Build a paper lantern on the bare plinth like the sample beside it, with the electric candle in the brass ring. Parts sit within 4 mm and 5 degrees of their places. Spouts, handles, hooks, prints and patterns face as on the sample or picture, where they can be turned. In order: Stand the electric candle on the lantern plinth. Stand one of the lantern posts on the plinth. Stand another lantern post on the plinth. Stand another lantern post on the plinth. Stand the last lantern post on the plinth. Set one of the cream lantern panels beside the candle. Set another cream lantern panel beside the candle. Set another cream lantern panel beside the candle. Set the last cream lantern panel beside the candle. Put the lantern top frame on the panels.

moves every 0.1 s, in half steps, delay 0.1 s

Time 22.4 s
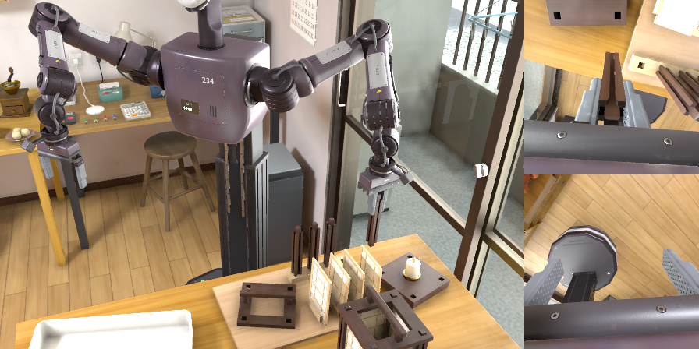C532 R358702564500600500410500543110e343610633 L579719549499600500414499449021e574618617

L602510506499496497500e505502482
L600512496499494497500
L598512484
L590512465501496498500
L578512445499494497500
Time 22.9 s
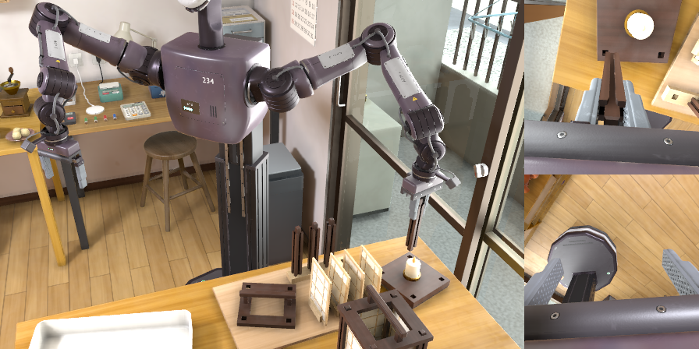C532 R358702564500600500410500543110e343610633 L607722545499600500416500446021e577620606

L565512428
L553514422498496499500
L535520437
L521522459
L510512483498498499500
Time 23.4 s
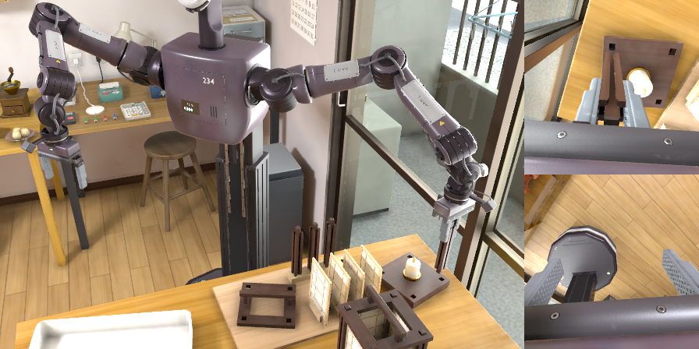C532 R358702563500600500410500543110e343610634 L619728527500600500418500443021e579629585

L503502499
hold
hold
hold
L497504501
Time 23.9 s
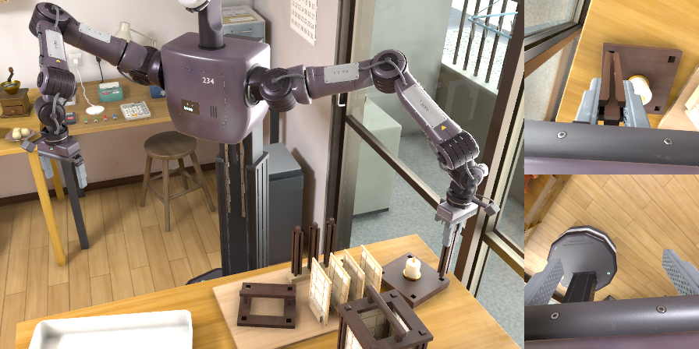C532 R358702564500600500410500543110e343610634 L620729527500600499418499443021e579630584

L499508502503500499500
L498508503
L498508503
L498510503
L498510503
